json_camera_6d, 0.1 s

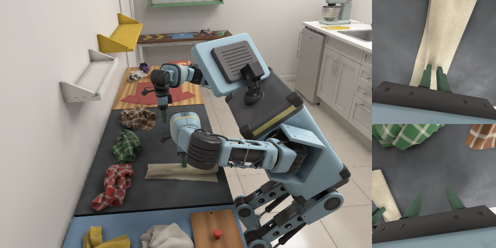R -106 -32 1484, 6 87 48, -7 -48 87, 56. L -7 167 1297, 4 88 47, 2 -47 88, 14. Base. Camera 1600, -4 -88 -46
{"right": {"position": [-0.106, -0.032, 1.484], "rotation": [-0.996, 0.085, -0.032, -0.069, -0.480, 0.874], "gripper": 0.056}, "left": {"position": [-0.007, 0.167, 1.297], "rotation": [-0.999, 0.026, 0.038, 0.021, -0.472, 0.881], "gripper": 0.014}, "base": [0.000, 0.000, 0.000]}

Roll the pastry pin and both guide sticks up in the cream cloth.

{"right": {"position": [-0.106, -0.032, 1.484], "rotation": [-0.996, 0.085, -0.032, -0.069, -0.481, 0.874], "gripper": 0.056}, "left": {"position": [-0.006, 0.170, 1.295], "rotation": [-0.999, 0.027, 0.039, 0.022, -0.472, 0.881], "gripper": 0.014}, "base": [0.000, 0.000, 0.000]}
